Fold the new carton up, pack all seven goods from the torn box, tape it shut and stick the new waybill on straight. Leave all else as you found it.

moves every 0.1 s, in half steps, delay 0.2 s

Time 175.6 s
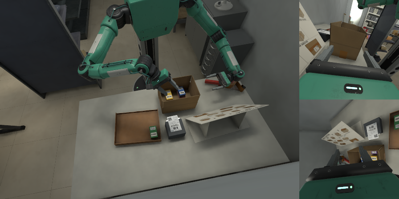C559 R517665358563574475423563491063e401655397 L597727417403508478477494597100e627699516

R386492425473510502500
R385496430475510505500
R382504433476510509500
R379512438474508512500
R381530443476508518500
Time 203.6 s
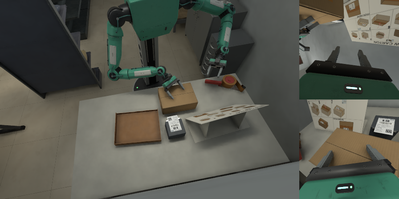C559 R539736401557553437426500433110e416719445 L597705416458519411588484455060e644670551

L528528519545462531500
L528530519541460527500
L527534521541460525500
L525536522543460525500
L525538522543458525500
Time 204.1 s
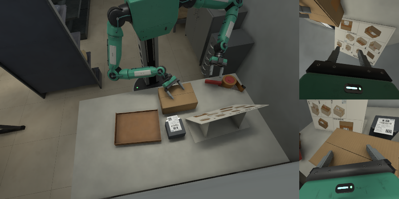C559 R539736400557553437426500433110e416719445 L605712421480545413597523490060e650656549

L525538522542454521500
L524540524543454519500
L524538524542454517500
L526538524542452515500
L524536524541452513500
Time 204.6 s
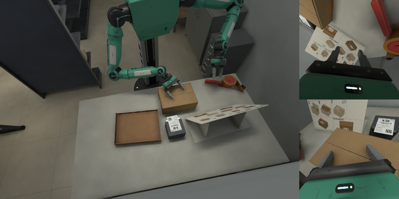C559 R539736401557553437426500433110e416719445 L612722427499573431584538539060e651656545

L524536526541450511500
L523532527542450508500
L523530527542450506500
L523528527542450502500e490530447
L521524527540454501500
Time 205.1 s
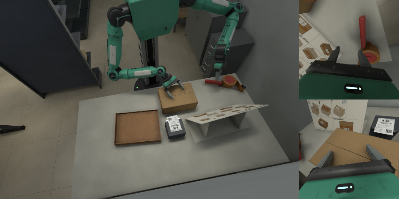C559 R539736401557553437426500433110e416719445 L619732434512593466553523582060e649664535

L513512517525470499500
L504504507510488499500
hold
hold
hold
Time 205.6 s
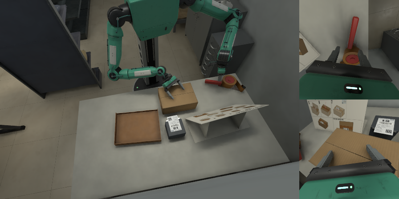C559 R539736400557553437426500433110e416719445 L624737439517599496524500597060e647669526

hold
hold
L499500498
hold
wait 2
L504520499496500480500
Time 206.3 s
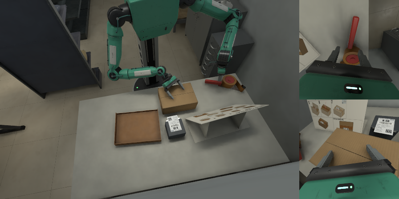C559 R539736401557553437426500433110e416719445 L624737438517598496524500597060e647669526

L508540500491498461500
L508550500488498453500
L511548501488498451500
L511548501490498451500
L509544502489498455500
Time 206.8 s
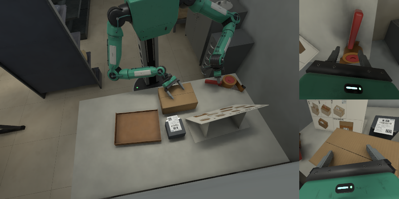C559 R539736401557553437426500433110e416719445 L626745438541591490523500597060e645674524

L506544500492498467500
L504542501495500483500e483524486
L504542499498500492500
L504538499499500498460
L500524500500500500460
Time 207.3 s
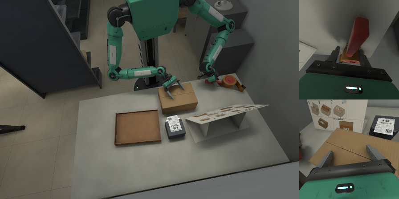C559 R539736400557553437426500433110e416719445 L628757438565575485522500598060e639684520

L500506500500500500460
L498500501500500500476
L498496499
L498476501
L498450501
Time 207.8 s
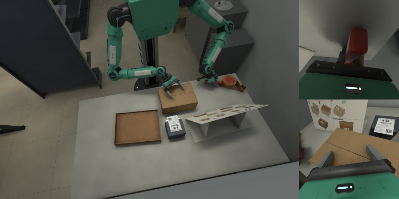C559 R539736401557553437426500433110e416719445 L629761438566574486521500598022e637686519

L500434500
L498436501
L498458499e509484495
hold
L498496501
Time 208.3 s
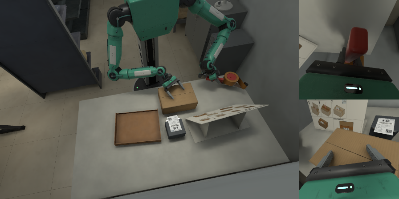C559 R539736401557553437426500433110e416719445 L628749438564575485522500598022e640682521

hold
L491492498501504498500
L460474485510526499500
L426452470519550501500
L408434463523562501500
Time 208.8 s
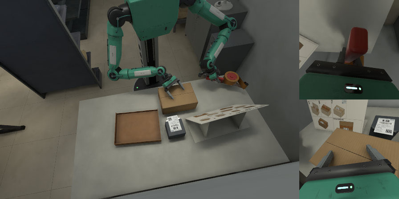C559 R539736401557553437426500433110e416719445 L627748438564575485524499597022e641681521

L406426465523562500500e509478460
L408418465520564496500e507474454
L413416465519564494500e504474451
L411410466518564490500e503476445
L411406466515564487500e498474438
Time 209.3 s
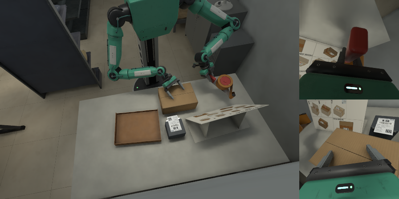C559 R539736400557553437426500433110e416719445 L605731428549581468572483567022e642676512

L411404466512564484500e494472431
L415404467511564482500e494466429
L416404469511564480500e491464426
L416404469508564479500e486458423
L416404469508562477500e480454418
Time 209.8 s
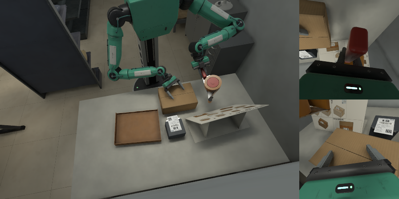C559 R539736400557553437426500433110e416719445 L582708420534582455594468513022e641669496

L418406468505562475500e476448419
L420412469505560474500e473446423
L418414470502560472500e469440424
L421418471502560470500
L421424473501558468500
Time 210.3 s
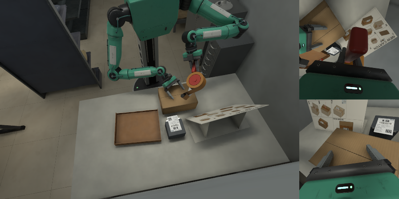C559 R539736400557553437426500433110e416719445 L561685412522581445576451458022e635656475

L423430473501558466500
L423436471501558466500
L423442473500556465500
L425446472499556463500
L426454474499554463500
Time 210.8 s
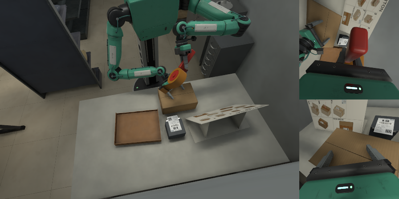C559 R539736400557553437426500433110e416719446 L543669405515578439532438428022e624639457

L426464474499554463500
L426472474497554461500e446444466
L426482474496552459500e445448468
L428494475498550459500e441458470
L427506473500550456500e437464471
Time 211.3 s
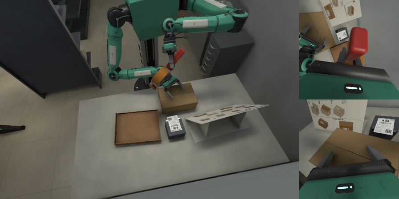C559 R539736400557553437426500433110e416719445 L522658396510574434466440428022e609623445

L429518473500548456500e438474473
L428528475499548454500e429480473
L428540475498548452500e424480475
L428552475498546452500e424486477
L430566475498544452500e414498477
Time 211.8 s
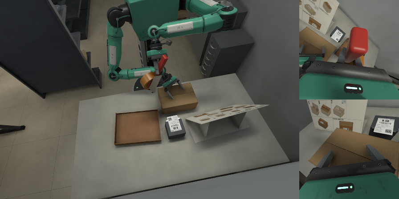C559 R539736400557553437426500433110e416719445 L503663389510571430418466454022e591614437

L435570478499540454500e417506481
L459546487500526471500e447508489
L485518498e484504496
L503500503501502502500e506502500
Le506502500
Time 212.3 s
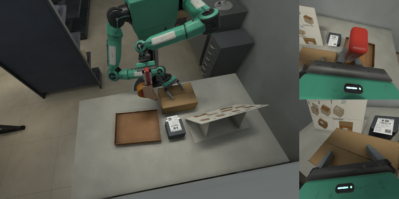C559 R539736400557553437426500433110e416719445 L487677383512566426401500484022e569613431

hold
hold
L505532511500498500500
L514566519500496500500
L516582520
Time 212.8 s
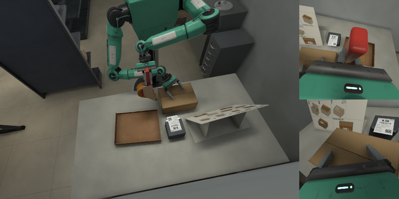C559 R539736400557553437426500433110e416719445 L488678383512567426401499484022e569613431

L517576514502498499500
L515570508
L516562506
L521538506
L528516509
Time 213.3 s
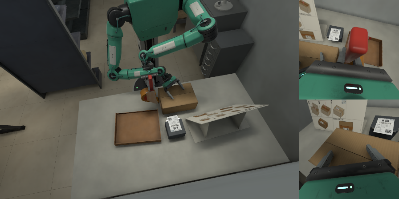C559 R539736400557553437426500433110e416719445 L491699386514567427402500482022e569624430

L529502508
L527502507
L523502506
hold
hold
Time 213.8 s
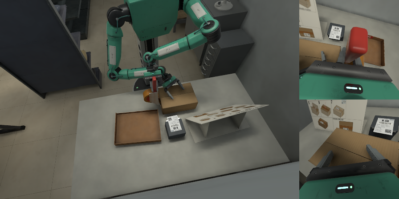C559 R539736400557553437426500433110e416719445 L496703388510567426402496483022e575627431

hold
L504496501
L500494500
L500484500
L502472501e489474499
L507466502e496470501
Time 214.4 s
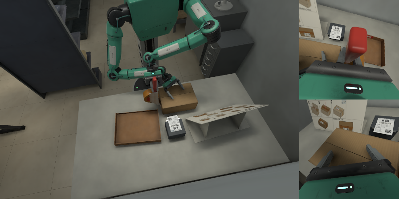C559 R539736400557553437426500433110e416719445 L496703388511567427402497482022e575627431

L507464502
L507466502
L506466500
L502468501
L501466502
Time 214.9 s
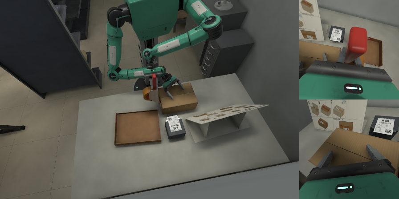C559 R539736400557553437426500433110e416719445 L496695387511567427402497482022e575622431

L501464502499500496500
L505464503498500501500
L511470503
L520480504
L529496508499500502500
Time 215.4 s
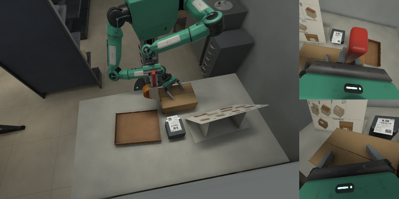C559 R539736400557553437426500433110e416719445 L496687387512567427402498482022e576617432

L531506507499500504500
L525512505
L514514504
hold
L501504504
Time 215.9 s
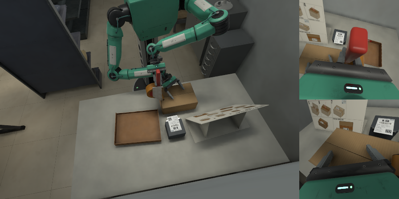C559 R539736400557553437426500433110e416719445 L503688389511567426402497482022e582617433

hold
L502504501
hold
hold
R499502504 L502506501
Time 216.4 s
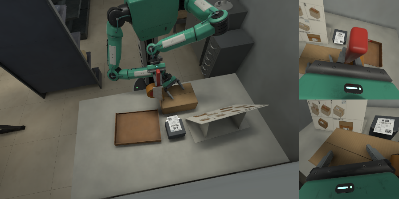C559 R539736400557553437426500433110e416719445 L503688389511566426402497482022e582617433

R498488507503502503500
R495478512502512501500
R493476519502524499500
R490484530500534500500
R487490535500536500500
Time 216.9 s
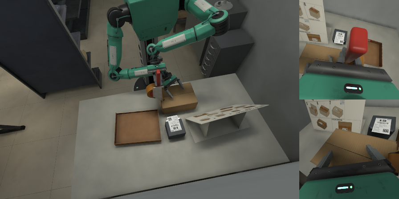C559 R538733402553554435422500437110e417719446 L503688388511567427402497482022e582617433

R487496541500536500500
R488504545500534500500
R489514547500530500500
R491522540500524500500
R493532527498516501500 L507506504501500502500
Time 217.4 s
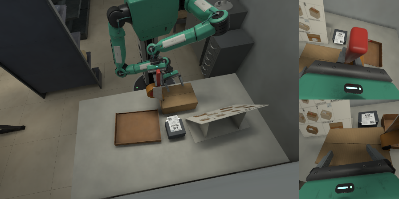C559 R535732410533555423408500461110e428726461 L503688389511567426402497482022e582617433

R496536516500510500500 L516506504499500504500
R498528509 L526506505500498506500
L535506506500498506500
R500528500 L550506508500500508500
L563506508498500513500
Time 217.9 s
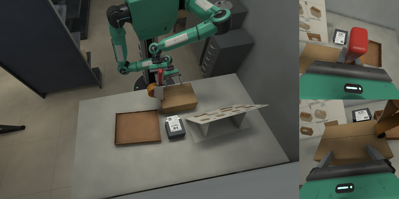C559 R534736417522552418404500474110e431728469 L506688390509567426402493482022e586617434

L581508514497500518500
L595510518497500520500
L606512519498500521500e621512577
L610512518496500522500
L612516519497500520500
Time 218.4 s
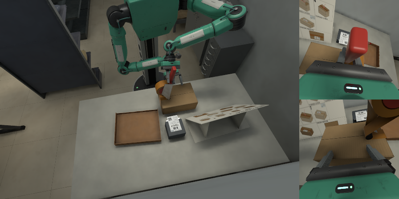C559 R534736417523551417404500473110e431728469 L524688393499565424404477482022e608620445

L610518520497500518500
L608518518498500515500
L603518517498498513500
L599520517497498511500
L594520516497500511500
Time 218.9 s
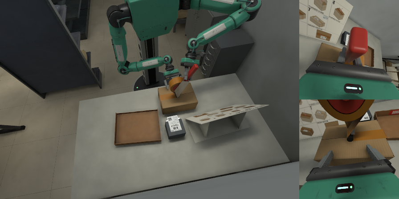C559 R534736417523551417404500473110e431728469 L552690398484560422412456484022e638625473

L592522516499500511500
L590522515499500511500
L581522514498500509500
L572522512500498506500
L568520511500498506500
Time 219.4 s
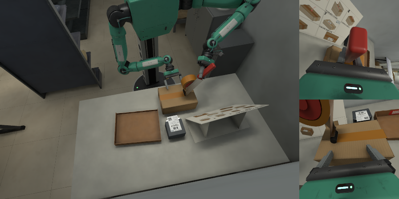C559 R534736417523551417404500473110e431728469 L573692402475554420420442486022e652631503

L565522510500500506500
L561522509499500504500
L559522510499500504500
L557526510500498506500
L557528510498498509500
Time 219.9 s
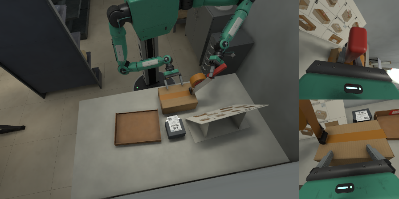C559 R534736417523551417404500474110e431728469 L592696405468548418429431488022e655633521

L552536507499500511500
L545542505499500511500
L526540503498500513500
L511532501496500516500
L501526502496500516500
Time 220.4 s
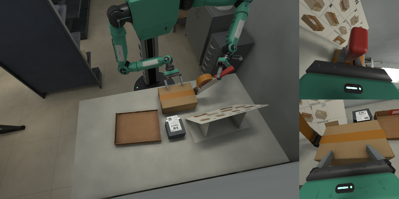C559 R534736417523551417404500473110e431728469 L605704408462541417439422489022e655639530

L494526502496498516500
L491526498497500518500
L491530498497500520500
L491528497
L489526497
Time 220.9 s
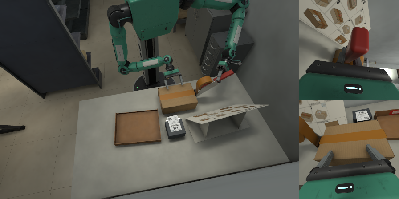C559 R534736417523551417404500473110e431728469 L607713408459536416446416490023e653650533

L489522497
L487518498
L487510498
hold
hold
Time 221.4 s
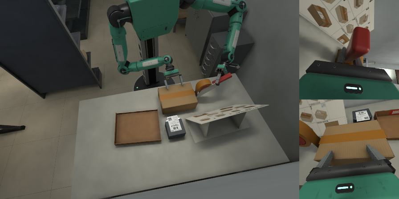C559 R534736417523551417404500474110e431728469 L607720408459536416447416490023e651657533

hold
L491492498
L491488498
L491480498
L491470498
L491464498
L489462497498502509500
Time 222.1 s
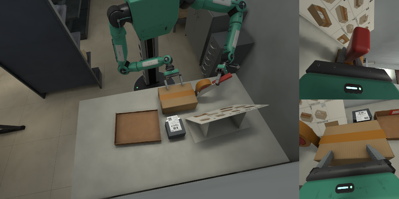C559 R534736417522551417404500474110e431728469 L607720408459535416448415490023e652656533

L489464497
L491464498
L494472500
L502480499
L520484503500502506500
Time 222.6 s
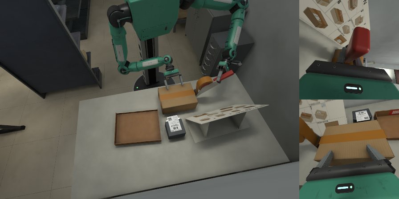C559 R534736417523551417404500474110e431728469 L607712408458535416448415490023e653651534

R496524501 L537482506501500502500
R496504507 L544476508501500498500
R494480514 L540466507501500496500
R494454516 L529446506500500494500
R493434512502500499500 L519428507500496494500
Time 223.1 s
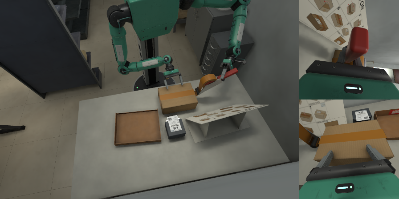C559 R534736417522553418404500474110e431728469 L613708409457535417448415490022e654645535

R492418481496508493500 L529414506504482507500
R492406444490514488500e538496474 L547416505507468523500
R492396423487518485500 L558440506510460533500
R489394422487520483500 L559472510510460533500
R484396424487520483500 L555506515511462530500
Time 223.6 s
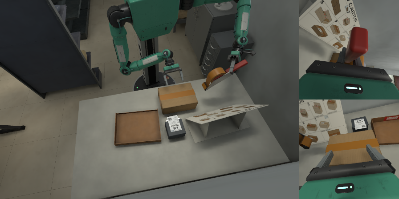C559 R533718414520551416402503478110e437728466 L623691410467537413452414481022e654633542

R478394427486520481500 L547530519510466528500
R475396428486520481500 L527526515508478519500
R470396427486522479500 L509508508503490510500
R461396426482522476500 L498490501
R455398426482524474500
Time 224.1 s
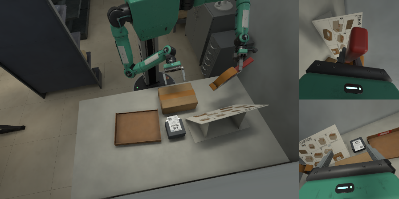C559 R529691394512538408402517495110e448724455 L636694414485540410482409463022e653633548

R445402429483526472500 L496490501498502501500
R441408434483526470500
R456438459487518479500 L499492502
R479474485
hold
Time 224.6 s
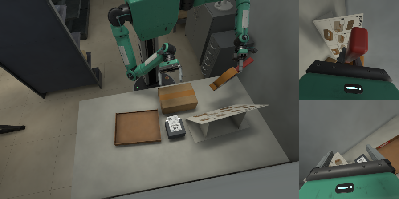C559 R518666374498524403409541511110e455718443 L636693414485540409483409463022e653633548

hold
hold
hold
hold
R496500499
hold
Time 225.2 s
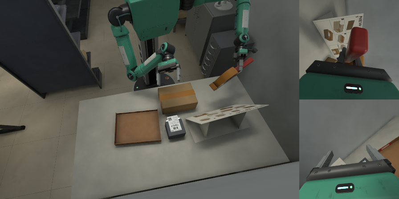C559 R516662372496521402411544513110e455718442 L637693414485540409483409463022e653633548

R496500501
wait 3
B500497496
B501490487
B503480474
B504470461
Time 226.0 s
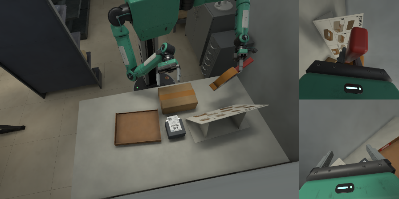C559 R515663372495521402411544514110e454718442 L636694413485540409483409463022e653633547

B505461450
B505454440
B505448433
B505443425
B505440421
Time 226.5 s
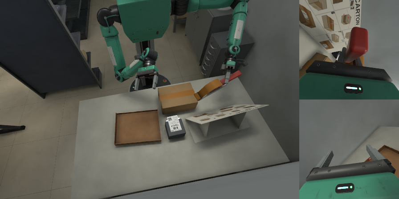C559 R477663363481522404414544527110e427718441 L603694386472540413477409466022e640633516

L494488502499500502500 B505439419
L497490503 B506440421
B506442424
B505445428
B504450435
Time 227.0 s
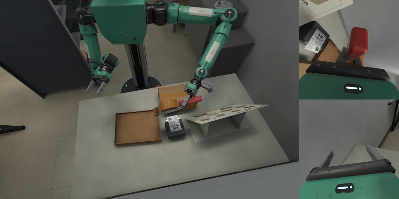C559 R403663362455522413425544549110e378718451 L530694349449540424469409473022e603634465

L499490504499500502500 B504457443
B504466455
B504474466
B502484479
hold
